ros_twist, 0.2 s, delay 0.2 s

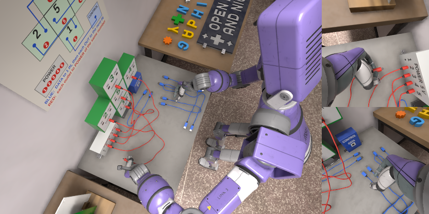R 434 -28 100, 17 59 -78, 55 -72 -42, 13, tips 15 27 125, 15 66 126, 7 44 74, -10 40 66. L 525 382 78, 51 -59 -62, 4 -71 70, 2, tips 19 -34 106, 18 -57 108, 7 -45 64, -10 -42 57. Base. Camera 326 401 1094, 15 -32 -93, -91 -41 -1

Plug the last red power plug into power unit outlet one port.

right_twist: {linear: {x: 0.000, y: 0.000, z: 0.000}, angular: {x: 0.00, y: 0.00, z: 0.00}}
right_gripper: {position: 0.013}
right_thumb: {thumb_x: 0.000, thumb_y: 0.000, thumb_z: 0.000}
right_index: {index_x: 0.000, index_y: 0.000, index_z: 0.000}
right_middle: {middle_x: 0.000, middle_y: 0.000, middle_z: 0.000}
right_ring: {ring_x: 0.000, ring_y: 0.000, ring_z: 0.000}
left_twist: {linear: {x: 0.136, y: 0.005, z: -0.058}, angular: {x: 0.00, y: 0.00, z: 0.00}}
left_gripper: {position: 0.000}
left_thumb: {thumb_x: -0.004, thumb_y: -0.010, thumb_z: -0.005}
left_index: {index_x: 0.000, index_y: 0.010, index_z: -0.005}
left_middle: {middle_x: 0.000, middle_y: 0.000, middle_z: 0.000}
left_ring: {ring_x: 0.000, ring_y: -0.005, ring_z: 0.000}
cmd_vel: {linear: {x: 0.000, y: 0.000}, angular: {z: 0.00}}
